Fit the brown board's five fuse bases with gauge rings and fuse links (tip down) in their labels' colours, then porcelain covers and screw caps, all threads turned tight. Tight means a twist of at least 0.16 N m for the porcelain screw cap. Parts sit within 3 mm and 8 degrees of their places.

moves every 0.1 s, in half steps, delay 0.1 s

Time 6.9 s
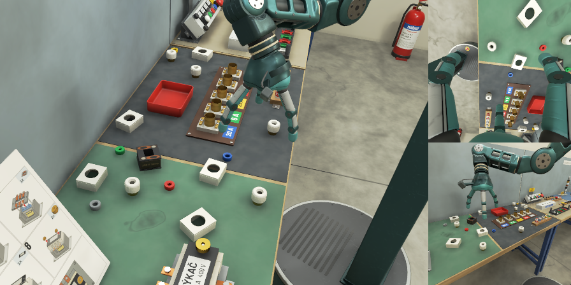C539 R534631435500600500420500560148t500416653i573542653m427542653e577579479

hold
R499506506501496502500t500506500i495497500m505497500
R495518513502492503500t500512500i490494500m510494500
R491534526503484505500i490494500m510494500
R487548538506476508500t500509500i491495500m509495500
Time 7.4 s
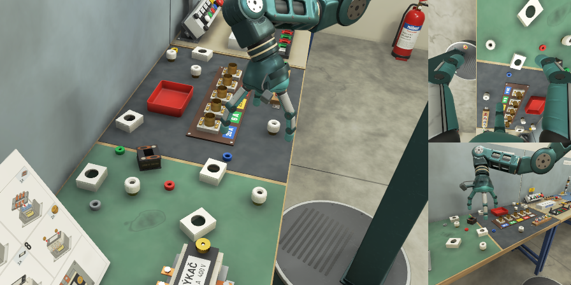C539 R533635438498600501416497554131t500426653i564537653m436537653e577579480

R488556542505468511500t500506500i491495500m509495500
R488556542505466511500t500505500i491495500m509495500
R490550538505464511500t500505500i491495500m509495500
R491542533502464511500t500507500i491495500m509495500
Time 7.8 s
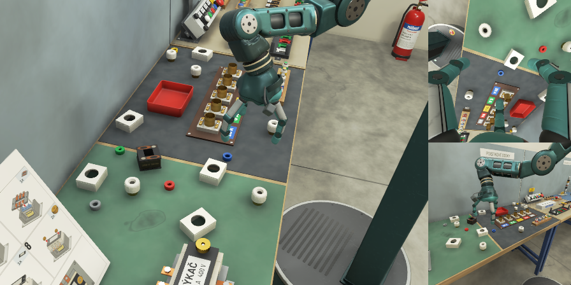C539 R530647447489599504406489531111t500433653i554531653m446531653e578580482

R490538528501464509500t500508500i490495500m509495500
R491534526503464508500t500508500i490494500m510494500
R494530523503464508500t500508500i490494500m510494500
R496526519500464507500t500508500i490494500m510494500
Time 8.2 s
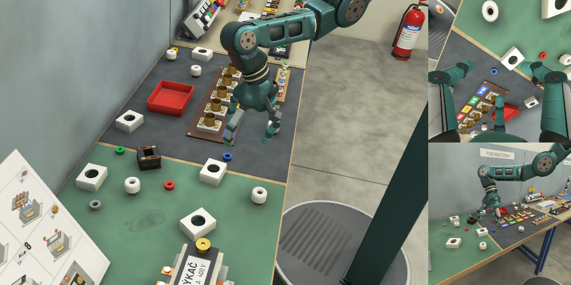C539 R528655453482598501402482504087t500443653i543525653m457525653e579582483

R496524515500462507500t500508500i490494500m510494500
R495520513500462507500t500508500i489494500m511494500
R496518512502464506500t500511500i489494500m511494500
R495518511501464504500t500512500i489494500m511494500
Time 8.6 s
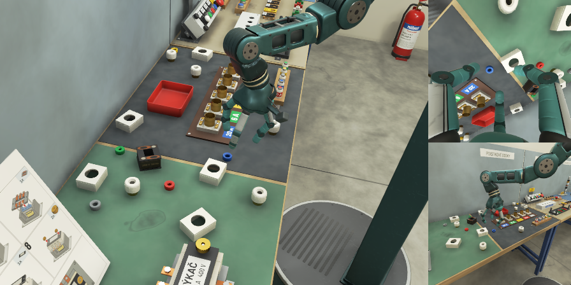C539 R527659456478597495405477477062t500453653i531518653m469518653e580583484

R496516508501462504500t500512500i495497500m505497500
R496512508501464504500t500513499i496498499m504497499
R497512507501464504500t500507499i498499499
R498510504501464504500t500507498i489494496m511494496
